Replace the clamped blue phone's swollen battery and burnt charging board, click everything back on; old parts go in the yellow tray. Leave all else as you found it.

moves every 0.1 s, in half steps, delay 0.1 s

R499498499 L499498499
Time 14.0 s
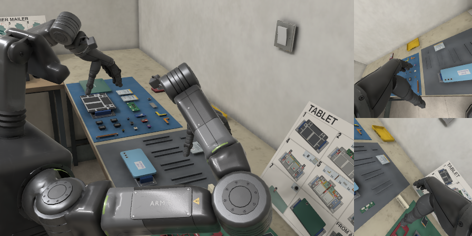C525 R516615455500600500572500570096t515488623i521606624m504606625r487607622l472604602e526598370 L441601522500600500428500430096t515512623i521394624m504394625r487393622l472396602e358581540

R497490497 L497490497e509506505
R496474496501500499500e500498508 L496474496501500499500e519508509
R496454496e498490514 L494456495e527502509
R497444497e495478514 L496446496e528492505
R499440499e492466512 L497440497e530486503
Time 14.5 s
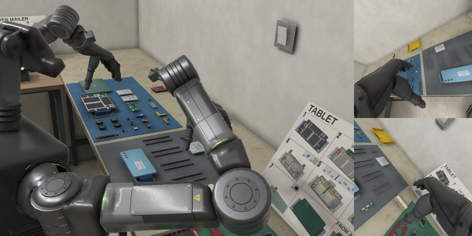C525 R515609454500600501572499570096t515488623i521606624m504606625r487607622l472604602e526597372 L441595521501600500428501430096t515512623i521394624m504394625r487393622l472396602e361582541

R499448499e492464509 L500446500e528486502
R499458501e492468506 L503458503e525490499
R500474503e493476502 L503476503e521500501
R503490503499500501500e496492502 L502492504499500501500e520512505
Le516512501
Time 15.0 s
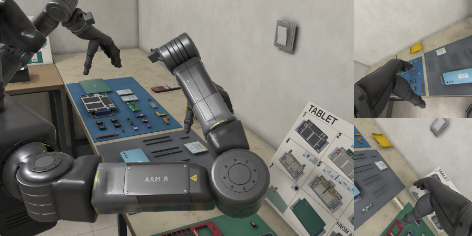C525 R516598455500600500572500570096t515488623i521606624m504606625r487607622l472604602e524589373 L441585522500600500428500430096t515512623i521394624m504394625r487393622l472396602e368579541

hold
hold
hold
hold
R497498497 L497496497 B499502497
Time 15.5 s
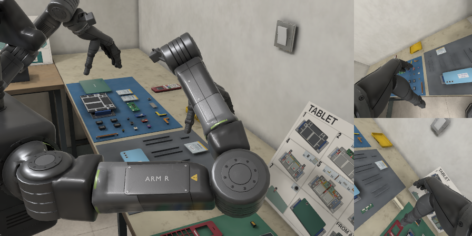C525 R516599455500600500572500570096t515488623i521606624m504606625r487607622l472604602e524589374 L441585522500600500428499430096t515512623i521394624m504394625r487393622l472396602e369581541

B498506489
B496513477
B495519467
B493525457
B492529449
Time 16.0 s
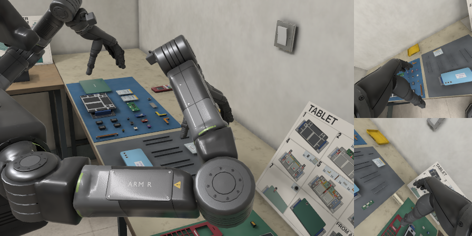C525 R513599448500600500577500564096t515488623i521606624m504606625r487607622l472604602e516589368 L444585521500600500423500436096t515512623i521394624m504394625r487393622l472396602e373580545

B491534441
B491538435
B490541429
B490543424
B489545421
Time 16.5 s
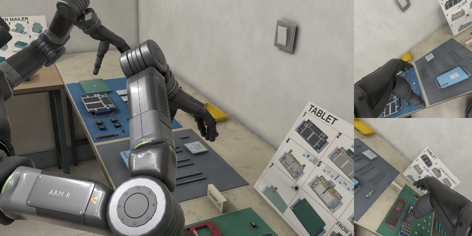C525 R501599431500600500590500544096t515488623i521606624m504606625r487607622l472604602e487589353 L452585518499600500410499457096t515512623i521394624m504394625r487393622l472396602e387580558

B489546421
B489546421
B490545423
B490542426
B490540430
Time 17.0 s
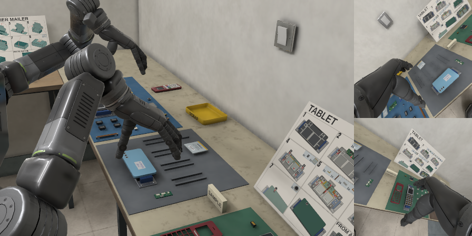C525 R481599415500600500599500515096t515488623i521606624m504606625r487607622l472604602e444589345 L459585513500600500401500485096t515512623i521394624m504394625r487393622l472396602e410580570

B491537436
B492532443
B492528451
B493522461
B495517470
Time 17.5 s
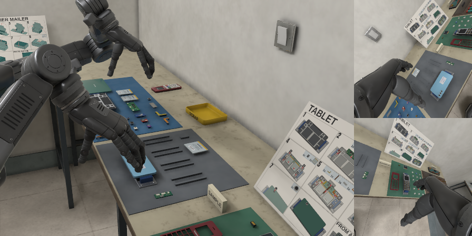C525 R464599408500600500600500493096t515488623i521606624m504606625r487607622l472604602e410589347 L464585508499600500400499507096t515512623i521394624m504394625r487393622l472396602e430580574

L498498496 B497512479
B499506490
hold
hold
hold
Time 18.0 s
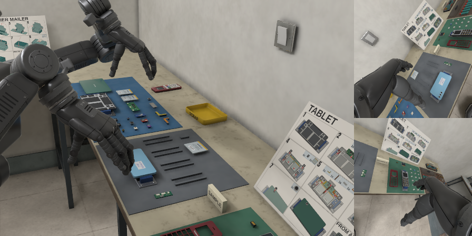C525 R460599406500600500599500488096t515488623i521606624m504606625r487607622l472604602e401589349 L466585506499600500401499512096t515512623i521394624m504394625r487393622l472396602e435580574

hold
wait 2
R499498501
hold
hold
R492498488500508500500e484488491
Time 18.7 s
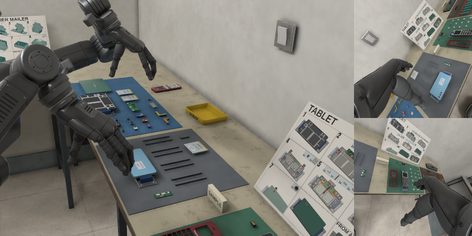C525 R460599406500600500599500488096t515488623i521606624m504606625r487607622l472604602e401589349 L465585506500600500401500512096t515512623i521394624m504394625r487393622l472396602e435580574

R488498472500516500500e474482487
R481496453500526500500e464486480
R477498443500530500500e464496480
R477498437500534500500e454488476
R477498437500536500500e457490479
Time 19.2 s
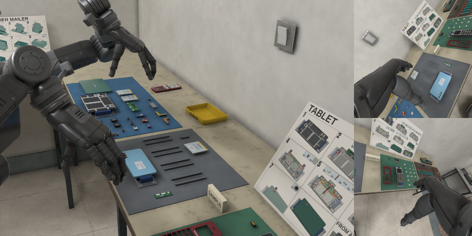C525 R457599398500600500596500473096t515488623i521606624m504606625r487607622l472604602e395586345 L465585506500600500401500512096t515512623i521394624m504394625r487393622l472396602e435580574

R477496437500536500500e461492483
R477500440500534500500e463494484
R480496448499528499500e467492486
R483496460497522500500e471492493
R491498478499512501500
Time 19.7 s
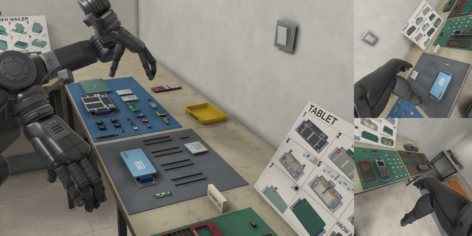C525 R452599383500600501585500447096t515488623i521606624m504606625r487607622l472604602e385584341 L465585506500600500401500512096t515512623i521394624m504394625r487393622l472396602e435580574

hold
R499498501500502500500
hold
hold
hold
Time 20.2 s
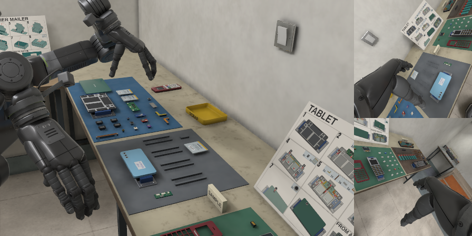C525 R451599380500600500581500441096t515488623i521606624m504606625r487607622l472604602e383584341 L465585506499600500401499512096t515512623i521394624m504394625r487393622l472396602e435580574

hold
hold
R496496502
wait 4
Lr500502500
Li501500500m501500500r500520501l501508504
Li502500500r501551487l503537506
Li502500500m502500500r502562458l507561486
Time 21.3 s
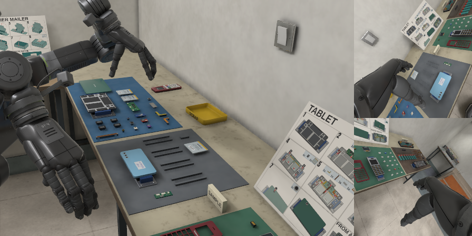C525 R450599380500600500581500442096t515488623i521606624m504606625r487607622l472604602e383584341 L465585506500600500401500512096t515512623i521394624m504394625r488399622l472397603e435580574

Lr502542447l506554460
Lr502516462l505527456
Lr501502486l501504474
Lr500500498l500500491
Lr500500498
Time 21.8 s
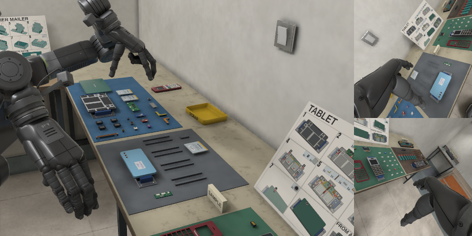C525 R450599380500600500581500442096t515488623i521606624m504606625r487607622l472604602e383584341 L465585506500600500401500512096t515512623i523394624m506394625r490461570l479462565e435580574

L499502499500498500500l500500498
L504514493500494500500r500500498l500500498
L509532484500488503500r500500498e504496493
L512550476500482503500l500500498e504494493
L515568470500478503500r500499499e507498490
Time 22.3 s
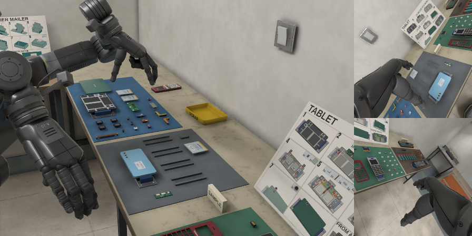C525 R450599380500600500581500442096t515488623i521606624m504606625r487607622l472604602e383584341 L467590504498600500400498506096t515512623i523394624m506394625r490461567l479462561e436581573

L516584468499474501500e509500484
L515596470500472500500l500499499e511500483
L512606476500470500500e509496484
R499496501 L508610483501470499500e509494484
L504610493500470497500e509500484
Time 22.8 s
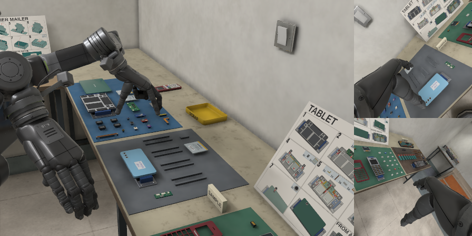C525 R450599380500600500581500442096t515488623i521606624m504606625r487607622l472604602e383584341 L471613496497600500401497483096t515512623i523394624m506394625r490460566l478461559e438580570

L499606499500472497500e511502483
L495594506500476497500e508498486
L490582510500480497500e505494488
L491564513500484497500e504498493
L493544510500490497500e504502493
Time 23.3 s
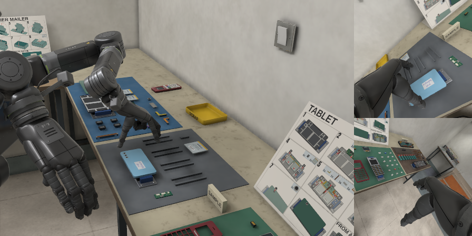C525 R451598380500600500581500442096t515488623i521606624m504606625r487607622l472604602e383584341 L470637497499600500407499463096t515512623i523394624m506394625r490460566l478461559e440580566

L495526509500494500500e503504494
Le500496497
L497500503
hold
hold
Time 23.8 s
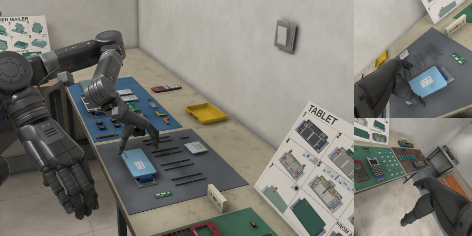C525 R451599380500600500581501442096t515488623i521606624m504606625r487607622l472604602e383584341 L470642498500600500409500459096t515512623i523394624m506394625r490460566l478461559e441579565

hold
hold
hold
L497496503
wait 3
Lt500497501i501506501m500503500
Lt500495501i501508501m500505500
Lm500505500
Lt500495501m500505500
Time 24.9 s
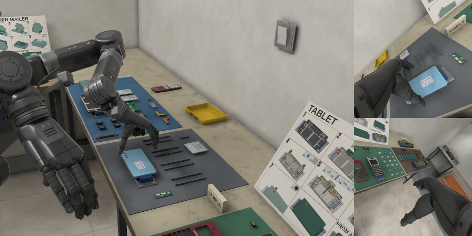C525 R451599380500600500581500442096t515488623i521606624m504606625r487607622l472604602e383584341 L470642498500600500409500459096t515510624i524400625m506396625r490460566l478461559e441579565

Li500501500m500501500
Lt500491502i499504501m500504501r500500498l501500499
Lt500498500i499500500m500502500r500500499l501500500
Lt500495501i500503501m500503500
Lt500489501i500506501m500506500r500500498l500500498
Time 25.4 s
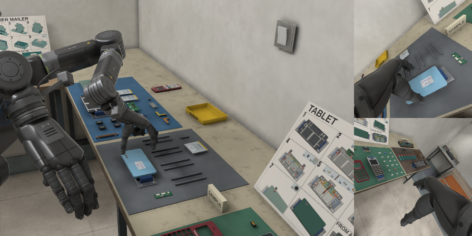C525 R451599380500600500581500442096t515488623i521606624m504606625r487607622l472604602e383584341 L470642498500600500409500459082t515501626i523405626m506402626r490460565l479461559e441579565

Lt500503500i500499500m501500500r500500501l500500501
Lt500505499i500496499m500499500l500500501
hold
hold
L499500501t500501499m500499500
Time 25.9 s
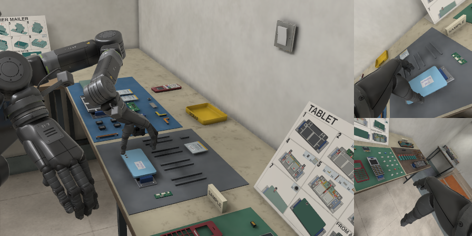C525 R451599380500600500581500442096t515488623i521606624m504606625r487607622l472604602e383584341 L470642498500600500409500459084t515503625i524403626m506403626r490460566l479461560e441579565

L497512503
L497528503501502499500
L494544503500502497500
L494550503500502497500
L494544503
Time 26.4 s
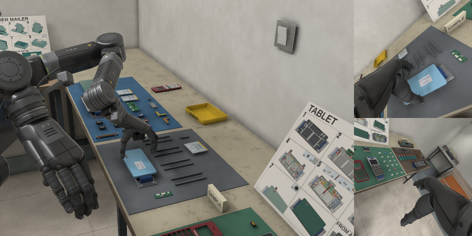C525 R450599380500600500581500442096t515488623i521606624m504606625r487607622l472604602e383584341 L469647498501600500408501460086t515504624i524403625m506403626r490460566l479461560e441582565

L496532502
L497518500
hold
hold
hold
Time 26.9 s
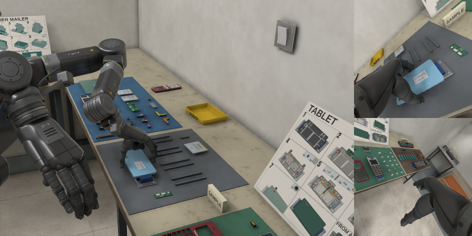C525 R450599380500600500581500442096t515488623i521606624m504606625r487607622l472604602e383584341 L469654498501600500408501460086t515504624i524403625m506403626r490460566l479461560e442586564

Lt500494500i500506500m500505500
Lt500488500i500511500m500511500
Lt500488500i500512500m500511500
Lt500496500i500502500m500502500
Lt500482500i499507501m500506499r500500498l500500498
Lt502464496i499516500m500515498r500500497
Lt503453491i499522499m500521496l501500497
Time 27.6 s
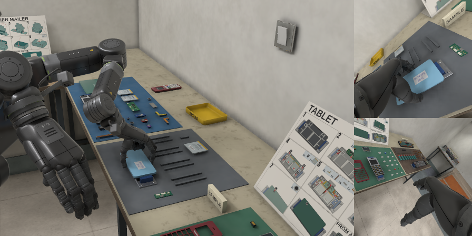C525 R451599380500600500581500442096t515488623i521606624m504606625r487607622l472604602e383584341 L469654498501600500408501460070t515496624i524411626m506411626r490460566l479461559e442586564

Li499522498r500500497
L500496503t503453488i498525497m499523495r500500497l501499498
L500494503r500500497l500500498
L500490503r500500497l500500498
L500488503i499524497r500500497l500500498
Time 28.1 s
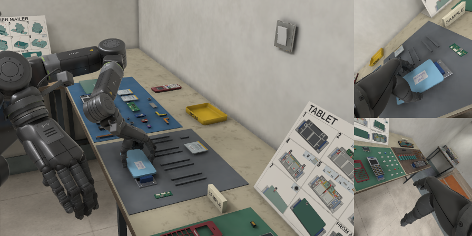C525 R450599380500600500581500442096t515488623i521606624m504606625r487607622l472604602e383584341 L469654498501600500408501460067t515494625i523412626m506412625r490460561l479460555e442586564

L500486503t503456490i499522498m500521496l500499498
L500482503500500497500t502462493i499519499m500517497r500499497l500499498
Lt502467495i499516499m500515498l500499498
L497490503t501471496i499514499m500513498
Lt501474497i499513499m500511498r499499499l500499499
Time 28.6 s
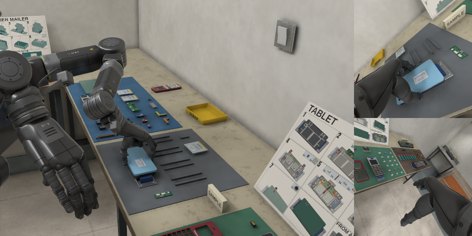C525 R450598380500600500581500442096t515488623i521606624m504606625r487607622l472604602e383584341 L469652498502600500408502460067t515494625i524412626m506412625r490459557l479459552e442585565

Lt501476498i499512500
Lt501474497i499514500m499513498r499498499
L500496500t502471497i499515500m499514499
L511480500t502473497i499514500m499513499
L531466499t501475498i499513500m500512499e497476497
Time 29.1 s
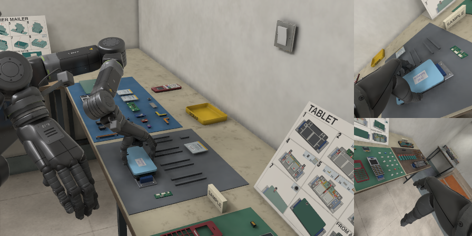C525 R451599380500600500581501442096t515488623i521606624m504606625r487607622l472604602e383584341 L469652498502600500408502460068t515494624i524411625m506411625r490457556l478458551e442585565

L565470498t501476498m500511499
L595484495t501477498i499512500
L612494495
L614500495500500500500t501478499m500510499e516508468
L607514496e517510464
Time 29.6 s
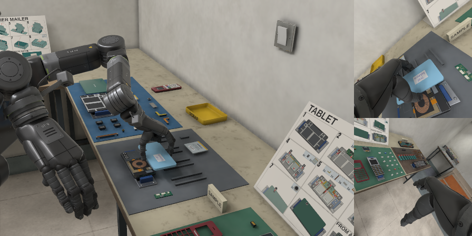C525 R450599380500600500581500442096t515488623i521606624m504606625r487607622l472604602e383584341 L487647497501600501408501460068t515494624i524411625m506411625r490457556l478458551e443583562

L597528495i499511500e520522458
L568544498e516530468
L537550499499500499500t501479498e511530480
L513538501
L501518501
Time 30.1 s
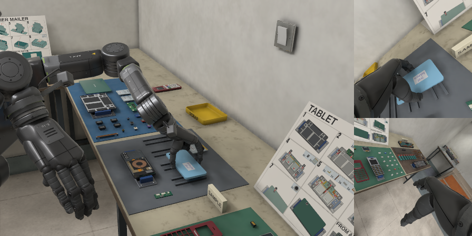C525 R451599380500600500581500442096t515488623i521606624m504606625r487607622l472604602e383584341 L508655496501600501408501460068t515494625i523411625m506411625r490457556l478458551e447588554

L499504501
hold
hold
Lt501484499i500508500m500507499
Lt500495500i500503500m500503500
Lt500501500i500499500m500499500
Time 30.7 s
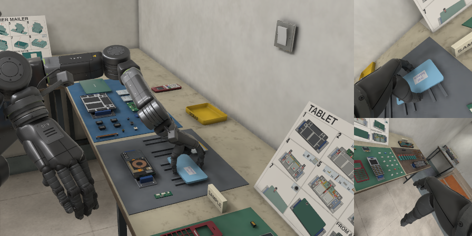C525 R450599380500600500581500442096t515488623i521606624m504606625r487607622l472604602e383584341 L508658496501600500408501460068t515495624i524411625m506411625r490457556l478458551e447590553

Lt500501500i500499500m500499500
Lt500501500i500498500m500498500
Lt500502500i500497500m500497500
Lt500505500i500495500m500495500r500501501l500501501
Lm500497500r500501502l500500503
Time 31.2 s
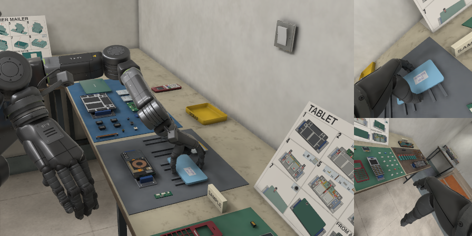C525 R450599380500600500581500442096t515488623i521606624m504606625r487607622l472604602e383584341 L508658496501600500408501460075t515498624i524408625m506408625r490457556l478458551e447590553

Li500499500r500502506l501502505
Lr500501504l500501503
Lr501503504l501502504
L499492501t500499500r500502503l501501504
L499486501r500501503l501501503
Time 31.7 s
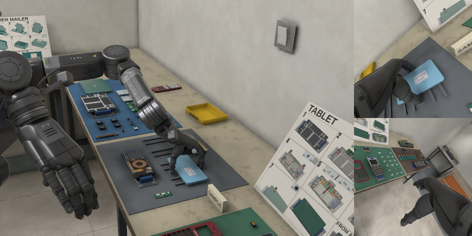C525 R450599380500600500581500442096t515488623i521606624m504606625r487607622l472604602e383584341 L508657496501600500408501460081t515502624i524406625m506405625r490461562l478461557e447590553

L499478501
L497470503r500499501l500500501
L497466503r500499501
L499466501r500499501
L499470501r500499501
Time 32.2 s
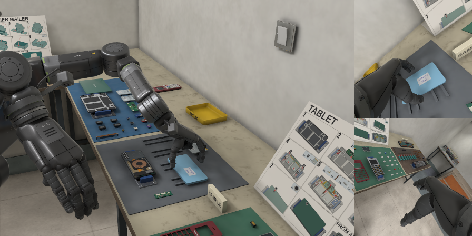C525 R450599380500600500581500442096t515488623i521606624m504606625r487607622l472604602e383584341 L508651496501600500408501460080t515501624i524406625m506405625r490460565l478461560e447587554

L499476501
Lr500500501
L499494501
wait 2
Li500499500
Lt500501500i499498500m499506499
Lt499505500i496494500m498523492
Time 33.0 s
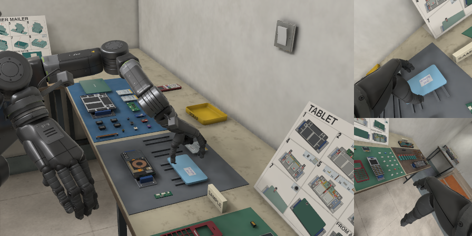C525 R450599380500600500581500442096t515488623i521606624m504606625r487607622l472604602e383584341 L508648496501600500408501460080t515501624i524405625m506405625r490460566l478461560e446585554

Lt500509499i494492499m499544472
Lt500509499i493492498m500542457
Lt500506499m503525460
hold
Lt500501500
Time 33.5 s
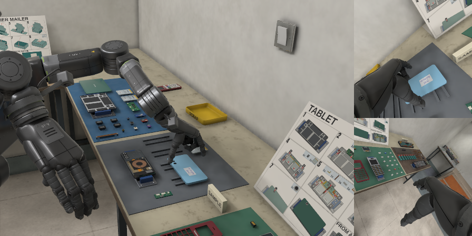C525 R450599380500600500581500442096t515488623i521606624m504606625r487607622l472604602e383584341 L508648496501600500408501460071t515511623i516395624m506455584r490460566l478461560e446585554

Lm500500497
hold
Lm500500499
hold
L496498502t500499501i500506502
L480500504t500493502i500513502
L459502503501500501500t500488501i500517497e495492512
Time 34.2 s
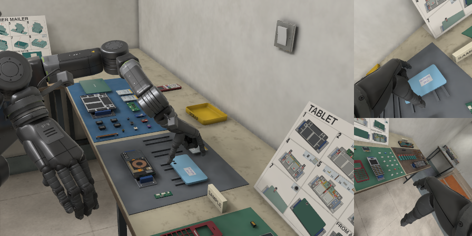C525 R450599380500600500581500442096t515488623i521606624m504606625r487607622l472604602e383584341 L508648495501600500408501460069t515512623i515398625m506456574r490460566l478461560e446586554

L432504502503500503500t500487501i500512495e493488513
L414504502504500504500t500491499i499510488
L401506501504500504500t500493495i499504492
L398506501504500504500t500491489i500504493
L400508502503500506500t501489488i501501499e495496512
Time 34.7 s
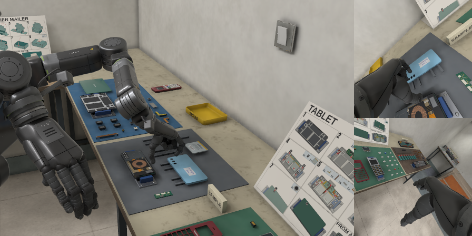C525 R450599380500600500581500442096t515488623i521606624m504606625r487607622l472604602e383584341 L489649496499600503408500460042t515494622i515418614m506456574r490460566l478461560e445584558

L408508502503500506500t501491498i501506497m500500499r500500499l500500499e497494503
L428514501504500504500t500501500i501502496m500501500r500499500l501500500
L453518500t500500494i500501496r500499500
L477516501t499498497i500501501m500500499r500500499l501500500
Lt499502498i500499499m500499500r500501500
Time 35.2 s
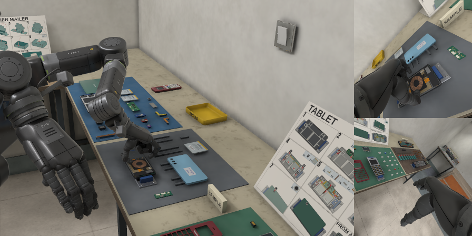C525 R450599380500600500581500442096t515488623i521606624m504606625r487607622l472604602e383584341 L471653496497600506408499460032t516486612i516421609m506457574r490459566l479461560e444584559

Lt499500500i500501499
L497498503t500495498i500505497m500500499r500500499l500500499
Lt500499498i499500500m500501500r500499500l500500501
Lt501501497i500498500r500500501l500500501
Lt500502498m500500501r500500501
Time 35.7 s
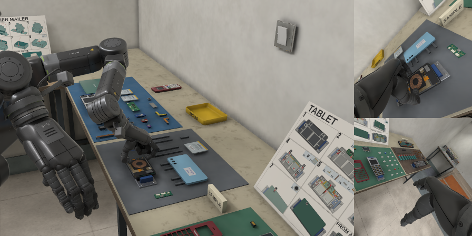C525 R450599380500600500581500442096t515488623i521606624m504606625r487607622l472604602e383584341 L471654496496600506408499460028t515484610i516424609m506457574r490460565l479461559e444585559

hold
Lt500500499
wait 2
L499506501499500501500
L497512500
L499514501
L499512501
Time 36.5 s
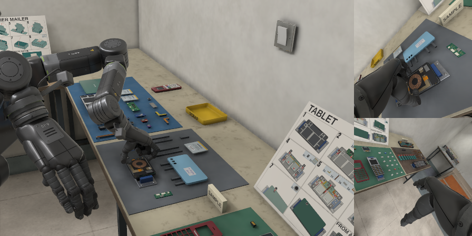C525 R450599380500600500581500442096t515488623i521606624m504606625r487607622l472604602e383584341 L471655496495600505408498460031t516485608i516421609m506457574r490460566l479461560e444585559

L499508501
hold
hold
L499502501t501495499i501505499
L497504503
Li500501499
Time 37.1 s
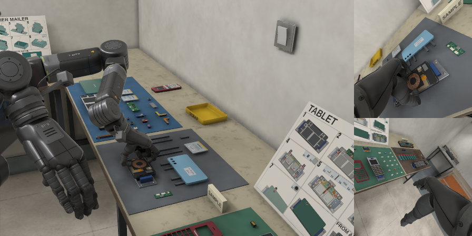C525 R450599380500600500581500442096t515488623i521606624m504606625r487607622l472604602e383584341 L471657496495600505408498460029t515484607i516422608m506457574r490460566l479461560e445587559

L499504501t500499501i500501500l500500499
L499502501499500504500t500497500i500504499m500500498r500500498l500500498
L499502501497500506500m500500497r500500497l500500497
L500500503496500510500t501495499i501505499m500500497
L500500503496500510500i501506499m500500497r500500497l501500497
L499500501496500510500t501495498i501506499m500500497r500500497
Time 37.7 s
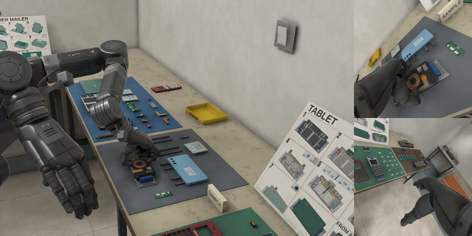C525 R450599380500600500581500442096t515488623i521606624m504606625r487607622l472604602e383584341 L471657496492600504408494460028t516483607i516422607m506456572r490460564l479461557e444587560

L497500500496500510500t501496499i501504500m500500497l500499498
Lr500499498
Ll500499499
L496502502499500501500
hold
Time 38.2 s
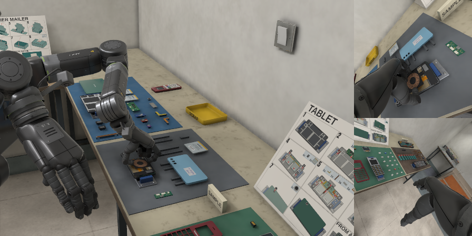C525 R450599380500600500581500442096t515488623i521606624m504606625r487607622l472604602e383584341 L471656496486599502409488460027t516482607i516423607m506456568r491459560l479460555e444587561

hold
L497500500
L497498500m500500499
L497496500500500500500
L496494502501500496500i500505499r499499499
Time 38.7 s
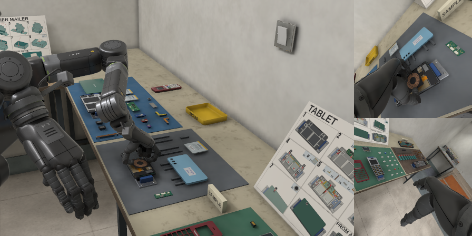C525 R450599380500600500581500442096t515488623i521606624m504606625r487607622l472604602e383584341 L471656496486599502409488460027t516482607i516423607m506456568r491459560l479460554e444587561

L496490502503500494500
L496488502503502491500m500499499
L497486500504502490500l500500499
L497486500504500490500
L499488501
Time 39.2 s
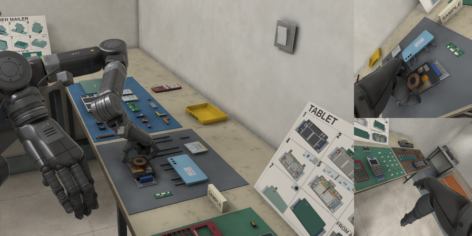C525 R450599380500600500581500442096t515488623i521606624m504606625r487607622l472604602e383584341 L471654496492600504408495461028t516482607i516423608m506455566r490458559l478460554e444586561

hold
Lr500500499
hold
hold
L508492515e493488510
L517486532500502500500
